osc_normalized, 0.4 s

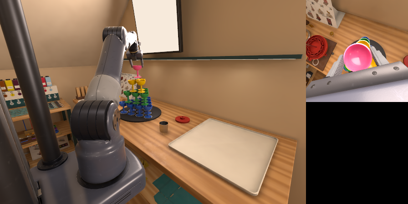R 587 506 393, 45 36 -82, 63 -77 1, 71. Base. Camera -67 -383 445, 64 70 -30, 73 -68 -2

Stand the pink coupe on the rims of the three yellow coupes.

[0.008, -0.002, -0.108, 0.000, 0.000, 0.000, -0.18, 0.000, 0.000, 0.000]
